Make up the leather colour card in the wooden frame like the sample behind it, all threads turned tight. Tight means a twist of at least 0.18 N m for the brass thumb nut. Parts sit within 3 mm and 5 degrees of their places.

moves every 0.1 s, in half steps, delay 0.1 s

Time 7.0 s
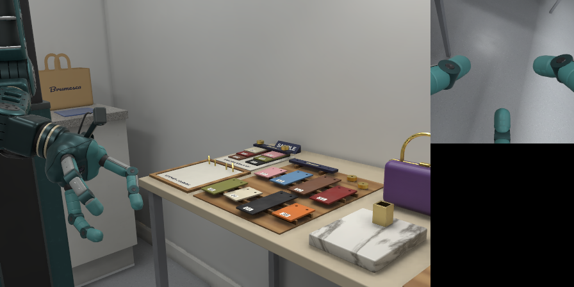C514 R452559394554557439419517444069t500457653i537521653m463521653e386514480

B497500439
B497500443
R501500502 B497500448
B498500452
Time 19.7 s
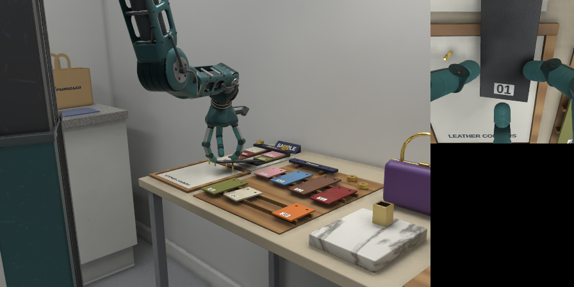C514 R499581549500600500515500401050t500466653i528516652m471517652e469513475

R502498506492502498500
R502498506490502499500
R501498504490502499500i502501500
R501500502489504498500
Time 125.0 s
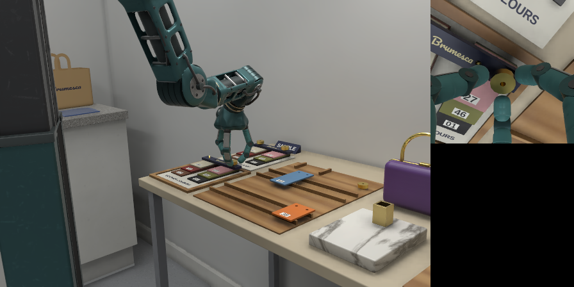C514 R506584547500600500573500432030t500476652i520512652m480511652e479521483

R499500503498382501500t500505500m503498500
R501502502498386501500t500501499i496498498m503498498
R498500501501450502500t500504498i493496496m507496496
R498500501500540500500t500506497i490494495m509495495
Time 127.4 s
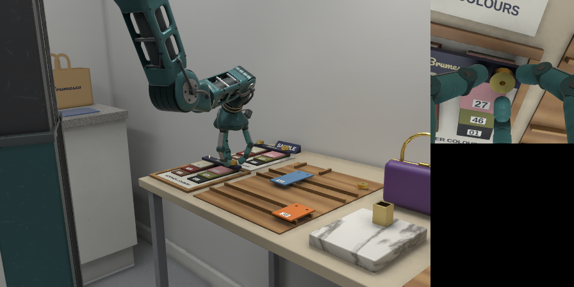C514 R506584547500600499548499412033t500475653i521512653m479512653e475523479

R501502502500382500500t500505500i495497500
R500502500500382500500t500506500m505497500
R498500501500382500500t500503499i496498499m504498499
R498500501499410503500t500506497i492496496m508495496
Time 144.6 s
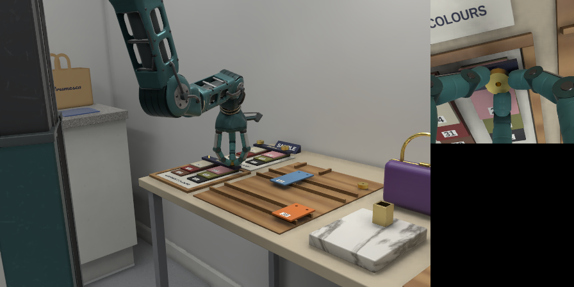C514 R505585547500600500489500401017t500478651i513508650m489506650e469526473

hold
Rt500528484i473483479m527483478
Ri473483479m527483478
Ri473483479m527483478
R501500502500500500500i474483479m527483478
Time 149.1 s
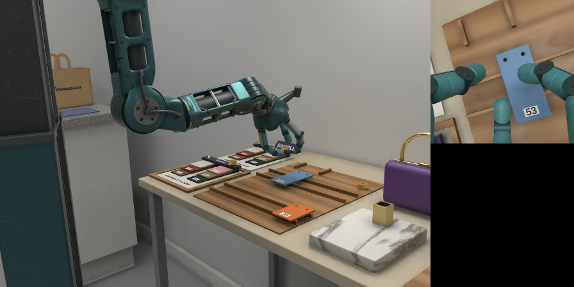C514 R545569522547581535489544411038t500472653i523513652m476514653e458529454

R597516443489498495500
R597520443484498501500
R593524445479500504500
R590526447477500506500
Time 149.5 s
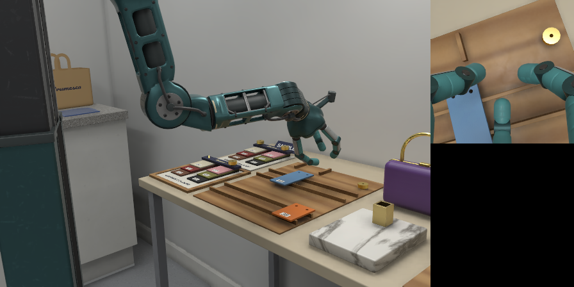C514 R565573510548583529492537407038t500472653i523513652m476514653e471528458

R574524456480500506500
R554516466484500506500
R530510480491502504500
R512504492
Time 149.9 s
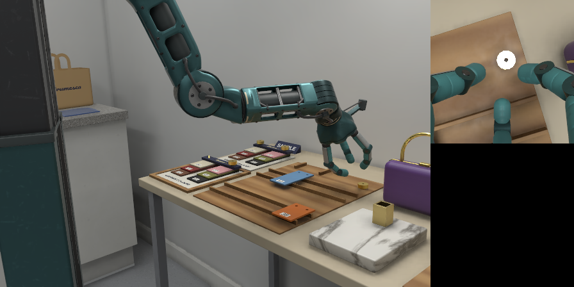C514 R580577501544588518491524403038t500472653i523513652m476514653e487524460

R502500499498500501500
hold
hold
hold
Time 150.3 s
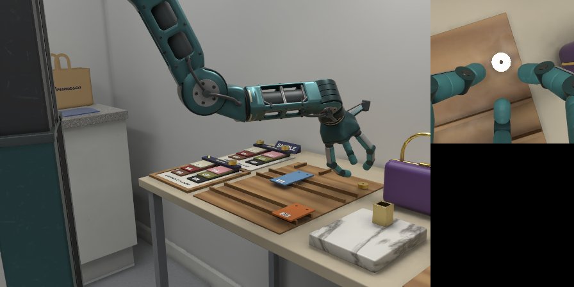C514 R580578501544588517490523403038t500472653i523513652m476514653e489523460

Re497510499
Re497520499
R498498501e497528499
Re497532499
Re497536499
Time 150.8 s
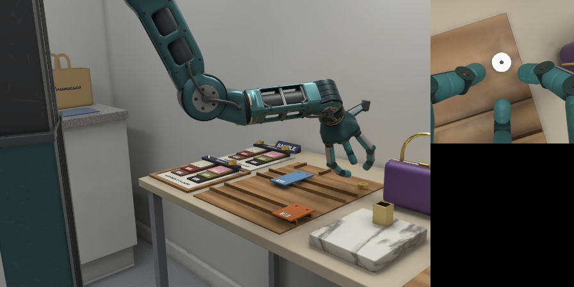C514 R580578501544588517490523403038t500472653i523513652m476514653e489526460

Re500540500
Re502540499
Re503540501
Re503536501
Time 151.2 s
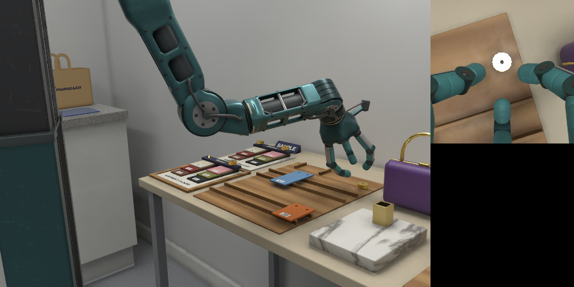C514 R580578501544588517490523403038t500472653i523513652m476514653e489534460

R502500499e503532501
Re503524501
R500502500e503518501
hold
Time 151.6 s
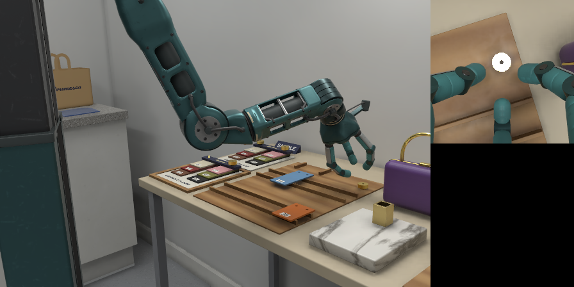C514 R580578501544588517490523403038t500472653i523513652m476514653e489541461

hold
hold
R506504501496500508500
R511508505492500517500
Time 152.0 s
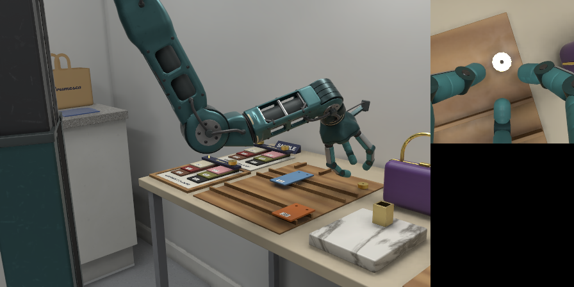C514 R580578501544588517490523403038t500472653i523513652m476514653e489542461

R516512509492500524500
R517514508490500528500
R517514508488500529500
R517512508488500529500
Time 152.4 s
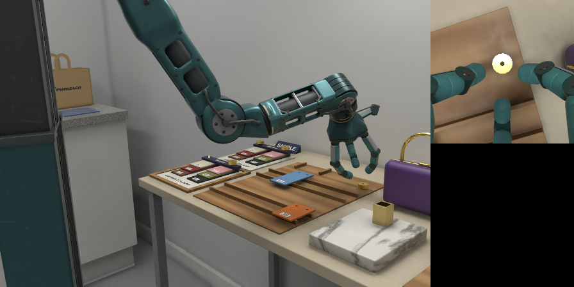C514 R583580502529595511487516402038t500472653i523513652m476514653e499537463

R517514508488500529500
R517514508490500528500
R513520506491500523500
R509526503494500516500
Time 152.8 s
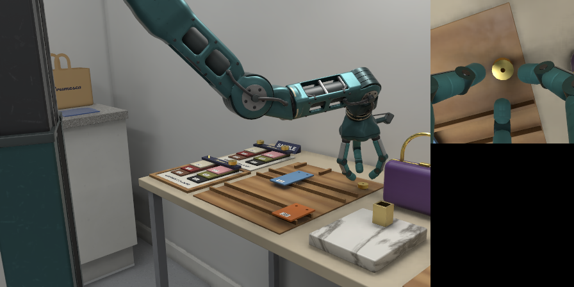C514 R586583503508600503485504401038t500472653i523513652m476514653e514525468

R504532502497500509500
R501530502
R498520501
hold
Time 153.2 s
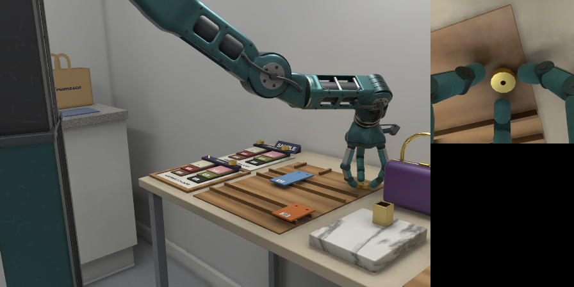C514 R587589504500600500485500401038t500472653i523513652m476514653e522516470

hold
hold
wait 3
R501500502
hold
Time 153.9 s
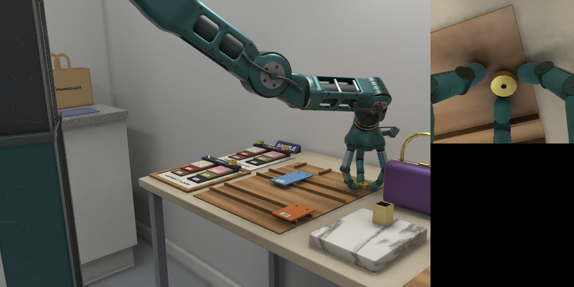C514 R586590504500600500485500401038t500472653i523513652m476514653e522517470

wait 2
Rt500503500i498499500m503499500
Rt500509500i493496500m507496500
Rt500502499i498499499m502499499
Rt500505498i493496497m507496497
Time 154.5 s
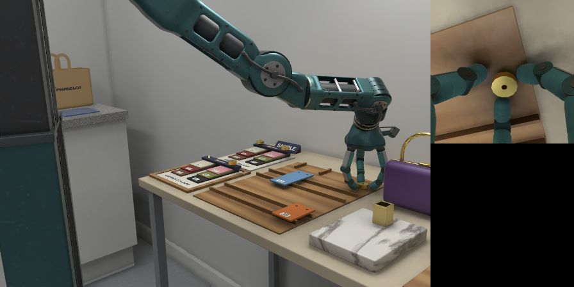C514 R587590504500600500485500401032t500476653i521512653m479512653e522516470

Rt500505500i497498500m504498500
Rt500503501m502499501
Rt500503501i503502501m497502501
Rt500501499i498499499m503499499
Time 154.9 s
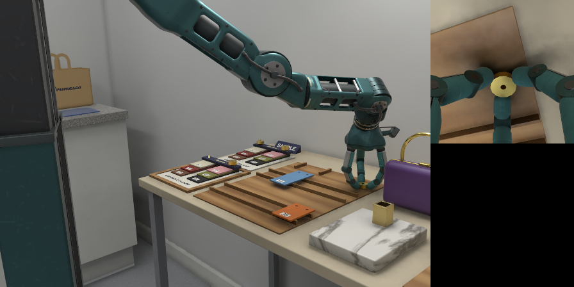C514 R587590504500600500485500401023t500481652i517510652m483510652e522516470

Rt500504497i493496496m507496496
Rt500508496i488493494m513493494
Ri489494495m511494495
Ri490494496
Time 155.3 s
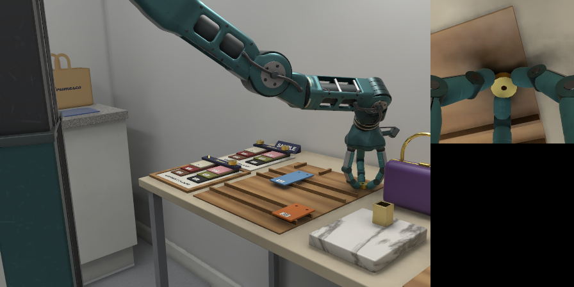C514 R587590504500600500485500401020t500483651i516509651m483510651e522516470

hold
hold
R500480500
R497462502
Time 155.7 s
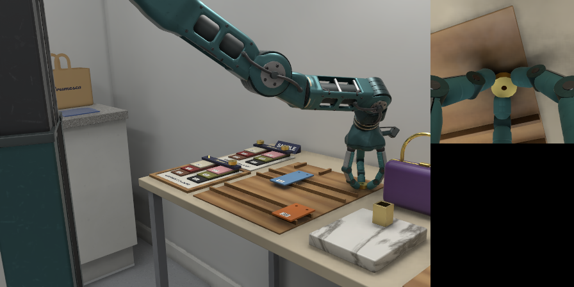C514 R587590504500600500485500401020t500483651i516509652m483510652e522516470

R473456518500498500500
R445462537498496501500
R422474549498494501500
R410484560500492500500
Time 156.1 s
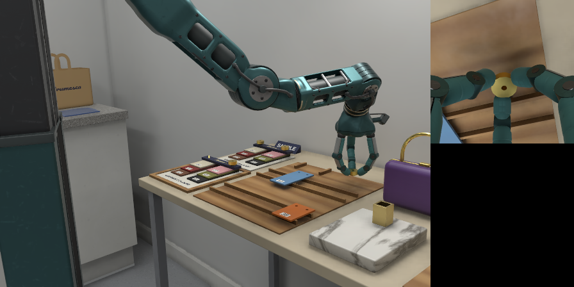C514 R579581509500600500487500401020t500483651i516509652m483510652e515523471

R405492563500490500500
R407494562500490500500
R407494562500492500500
R407494562501492502500
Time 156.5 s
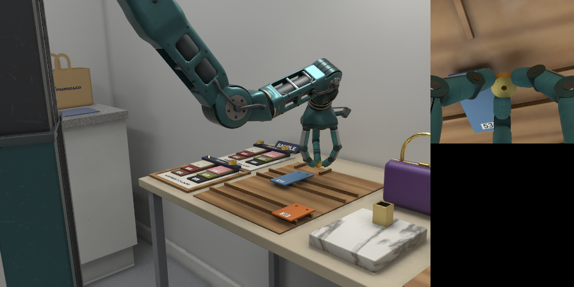C514 R560580522501600500493500400020t500483651i516509652m483510652e502533475

R407496562499492503500
R408498564499492503500
R408498564500492500500
R407498562500492500500
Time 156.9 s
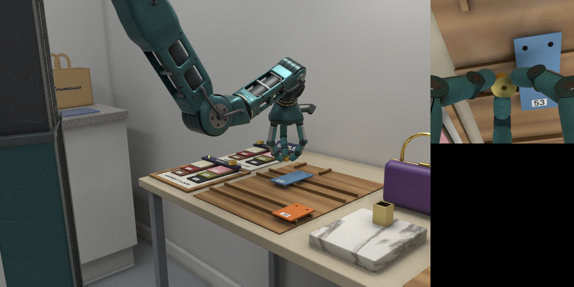C514 R540579536500600500499500400020t500483651i516509652m483510652e491538478

R407502562500492500500
R405502563501490502500
R405504563501490502500
R407504562500492500500t500506498i490493495m510493495
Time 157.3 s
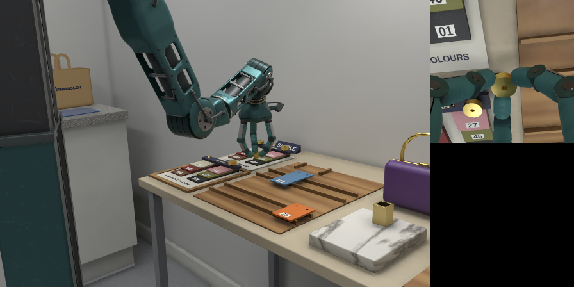C514 R520579549500600499506499400020t500483651i516509652m483510652e482540482

R407506562500492500500
R407506562501492502500
R410504560501492502500
R417504555503492501500i490493495m510493495
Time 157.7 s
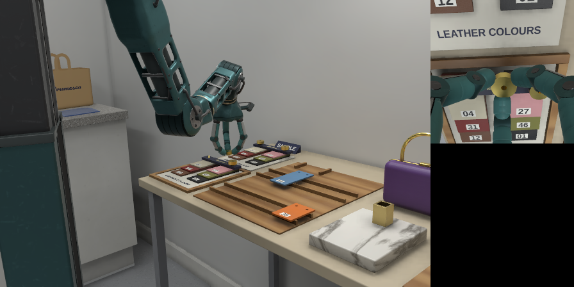C514 R501580562500600499511499401020t500483652i516509652m483510652e475540487

R435504543502494499500i490493495m510493495
R455504530500496500500i490493495m510493495
R477500516i490493495m510493495
Ri490493495m510493495
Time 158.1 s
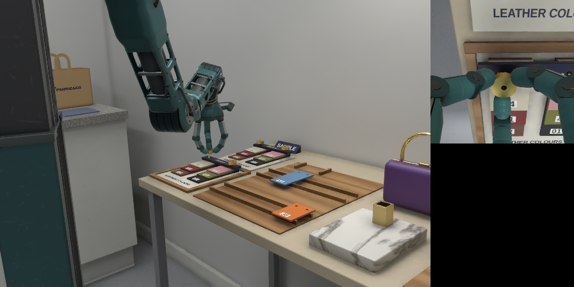C514 R488581570501600499515499401020t500483652i516509652m483510652e470538492

Ri490493495m510492495
Ri490493495m510492495
R500500500i490493495m510492495
R499506503i490493495m510492495
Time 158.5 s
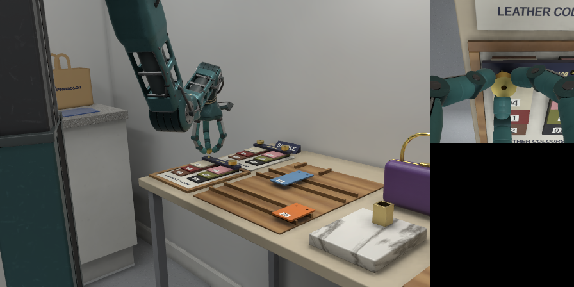C514 R488581570500600500515500401020t500483652i516509652m483510652e470538492

R501512504i490493495m510492495
R499512503i490493495m509492495
R498508501i490493495m509492495
R500508500i490493495m509492495
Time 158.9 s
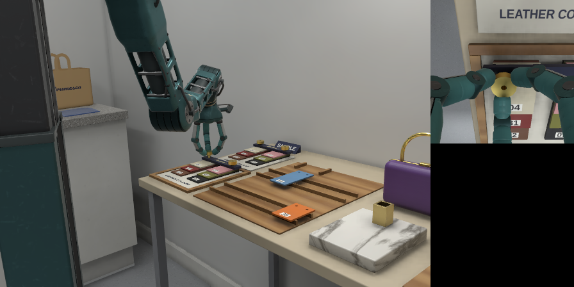C514 R488583571500600500515500401020t500483652i516509652m483510652e470538492

R500510500i490493495m509492495
Ri490492495m509492495
Ri490492495m510492495
Ri490492495m510492495
Ri490492495m510492495
R500502500500504500500t500504498i493494496m507494496
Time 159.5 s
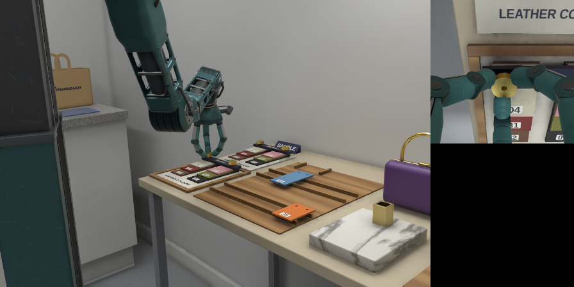C514 R488584571500600500515500401020t500484652i516509652m483510652e470538492

R501502497500526500500t500501499i497498499m503498499
R499502496501540502500t500499500i501500500m499500500
R498502494500496500500t500499500i501501500
R499500496500438500500t500499500i502501500m498501500
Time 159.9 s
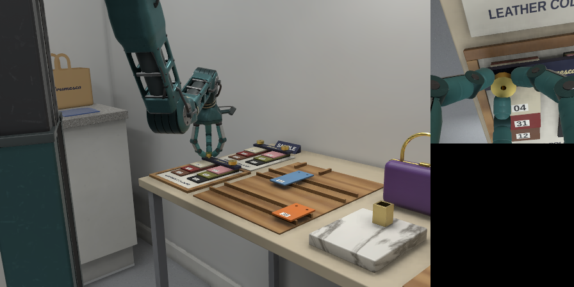C514 R488584571500600500499500400022t500482652i517510652m482510652e469539491

R502498499500406500500t500498500i502501500m498501500
R503498501500400500500t500495500i504502500m496502500
R501498502500398500500t500494500
R501498502500398500500t500502500i498499500m502499500
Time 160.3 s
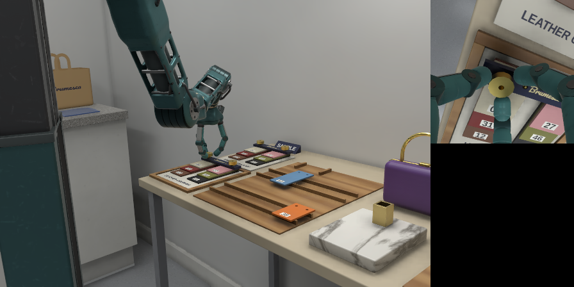C514 R488584570501600500560499420029t500477652i520511652m479512652e473537494

R501500502501398502500m504498500
R501502502501398502500
R499502503500398500500t500500499i499500500m501500500
R499500503500412500500t500503498i496498498m504498498
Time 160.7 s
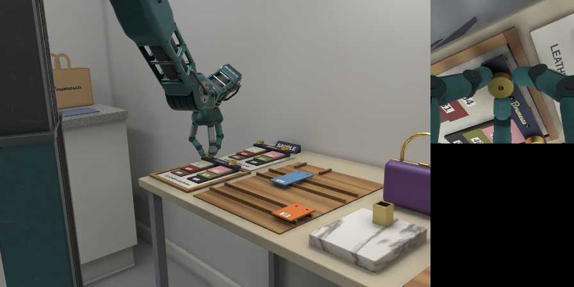C514 R488584570500600500598500482024t500480652i518510652m482510652e479528504

R500500500498480501500t500506497i492496496m508496496
R502500499500554500500t500508497i491495495m510494495
R502498499500592500500t500504499i497498498m506497497
R501498497500600500500i497498499
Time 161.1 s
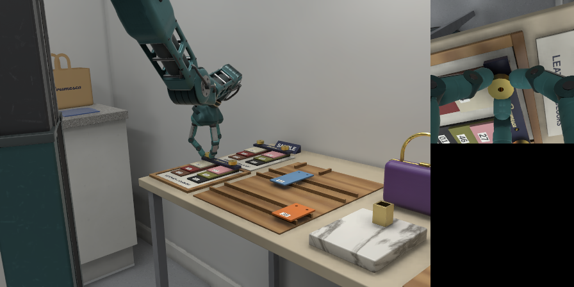C514 R488585570500600500598500482020t500481651i515508650m483510651e480525508

R499498498500600500500t500505498i495497498m507496496
R497500499502600499500i494497497m508495496
R497500499502600499500t500506498i493496497m509495496
R499498498500600500500t500504498i495497498m507496497
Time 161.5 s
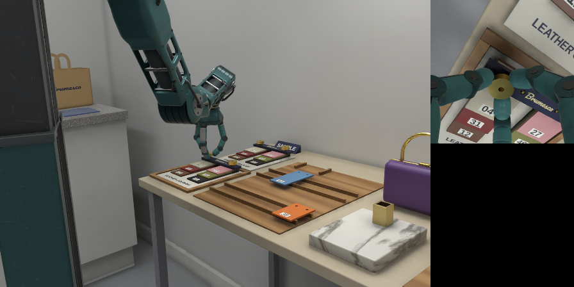C514 R488585570500600500562500421020t500481651i515508650m483510651e475535497

R499498498500600500500t500501499i498499499m502499499
R498498501500586500500t500499500i501500500m499500500
R498498501502518499500t500499500i501501500m499501500
R497498499500446500500t500498500i502501500m499501500
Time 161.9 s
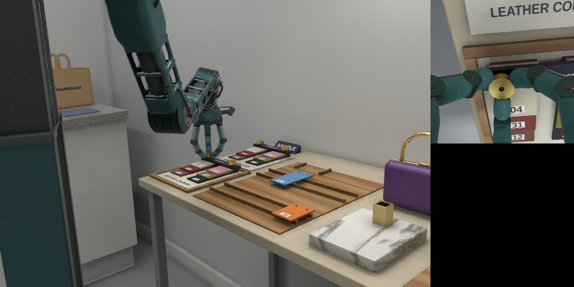C514 R488584570500600500504500400023t500481651i516509651m481511652e469539491

R500498500500408500500t500497500m498501499
R503498501500400500500i501501500m499501500
R501500502500400500500t500498500i502501500m499501500
R500500500498402501500t500500501i500500501m500500501
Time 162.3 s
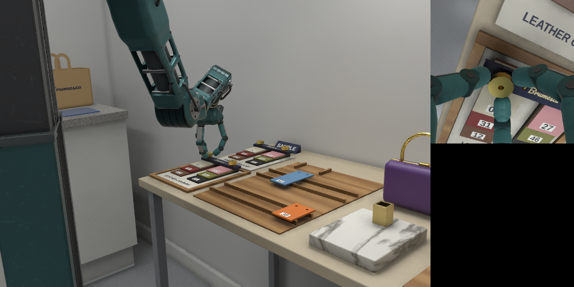C514 R488584570501600500562499422027t500478651i518510651m480511651e473536495

R500500500498402501500t500502501i498499501m502499501
R501500502501400502500t500503501i498499501m503498501
R499502503501400502500t500504500m504498500
R500502500500414500500t500503499i497498499m504498498
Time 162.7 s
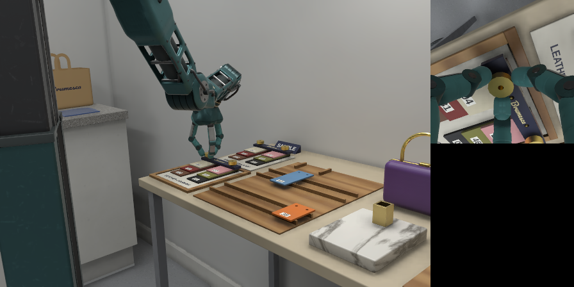C514 R488584570500600500598500482024t500479653i517510652m482511653e479528505

R500500500500480500500t500506497i492496496m507496496
R500500500500554500500t500508496i489494494m511494494
R502498499500592500500i491495495m510494495
R502498499500600500500
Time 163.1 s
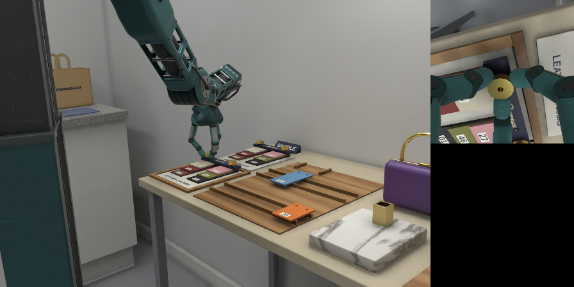C514 R488585570500600500598500482020t500481652i515509651m483510652e480525508

R500498500500600500500
R497498499500600500500
R497498499502600499500
R499498498502600499500t500505498i493496497m507496497
